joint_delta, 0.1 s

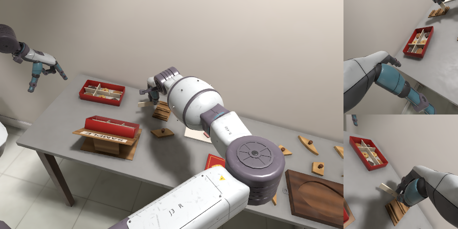R joints 140 31 -110 95 83 -39 20, 840 23 96, 11 -2 -99, 65 76 5, 0, tips 21 49 153, 34 68 154, 9 68 154. L joints 35 98 -6 115 86 -48 15, 638 497 79, -7 2 -100, -97 22 7, 105, tips 70 38 134, 34 -130 154, 8 -44 91. Torso joints 288. Base. Camera 192 -356 802, 64 27 -72, 52 -84 14

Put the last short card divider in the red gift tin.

R475486531469589499344501t501510497i499495498m500495498 L503501497500501501500499t500501499i499500500m500500500 B500500500
